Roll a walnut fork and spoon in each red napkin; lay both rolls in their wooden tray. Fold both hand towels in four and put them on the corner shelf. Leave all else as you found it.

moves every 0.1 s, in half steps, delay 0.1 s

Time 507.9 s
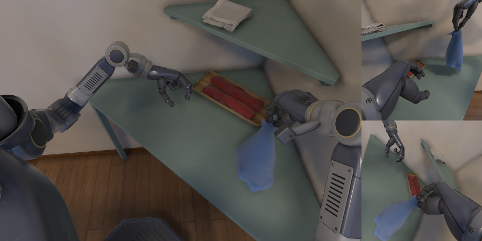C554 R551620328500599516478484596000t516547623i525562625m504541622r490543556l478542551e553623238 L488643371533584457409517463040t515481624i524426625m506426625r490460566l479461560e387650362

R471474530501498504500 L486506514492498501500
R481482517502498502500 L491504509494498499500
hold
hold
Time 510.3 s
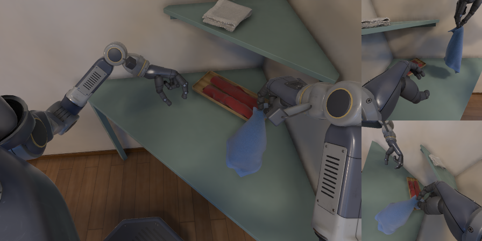C554 R546615335496598517476483596000t516547623i525562625m504541622r490543556l478542551e554619244 L486644373534581452410514459040t515481624i524426625m506426625r490460566l479461560e386651360

hold
hold
hold
hold
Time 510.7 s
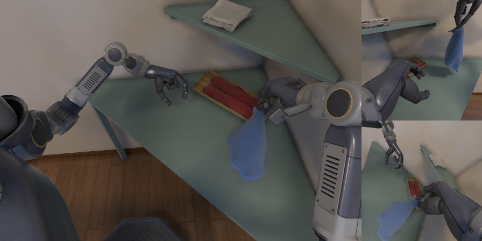C554 R546615335496598517476483596000t516547623i525562625m504541622r490543556l478542551e554619244 L486644373534581452410514459040t515481624i524426625m506426625r490460566l479461560e386651360

hold
hold
hold
hold
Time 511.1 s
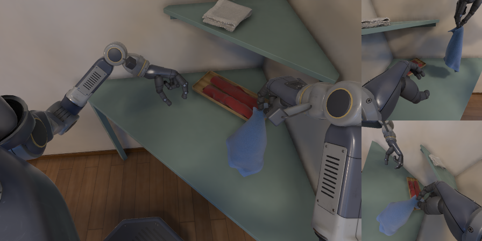C554 R546615335496598517476483596000t516547623i525562625m504541622r490543556l478542551e554619244 L486644373534581452410514459040t515481624i524426625m506426625r490460566l479461560e386651360

hold
hold
hold
hold
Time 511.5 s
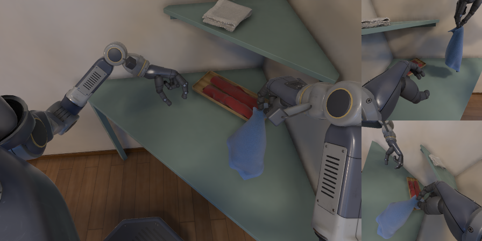C554 R546615335496598517476483596000t516547623i525562625m504541622r490543556l478542551e554619244 L486644373534581452410514459040t515481624i524426625m506426625r490460566l479461560e386651360

hold
hold
hold
hold
